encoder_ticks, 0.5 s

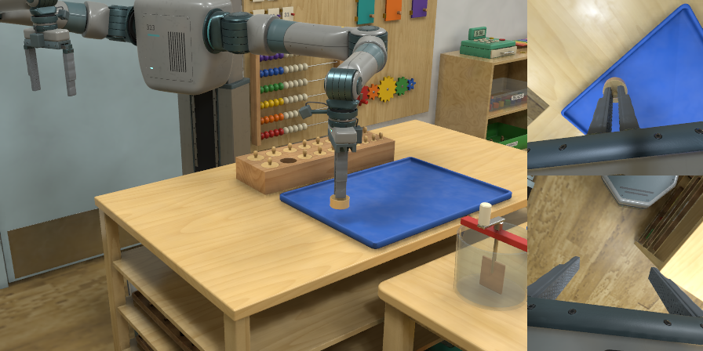R joints 104 32 -85 114 -74 97 -96, 511 -109 1017, 0 0 -100, 0 100 0, 128. L joints 85 89 -90 82 -90 85 -64, 447 740 844, 1 0 -100, -85 -53 -1, 10. Torso joints 621. Base. Camera 1788 1304 1432, -81 -47 -35, -49 87 -1
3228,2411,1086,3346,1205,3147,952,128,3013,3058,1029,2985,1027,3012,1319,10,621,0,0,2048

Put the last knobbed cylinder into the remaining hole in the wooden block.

3226,2411,1086,3346,1202,3147,952,128,3084,3165,1027,3255,1025,3085,1481,0,622,0,0,2048
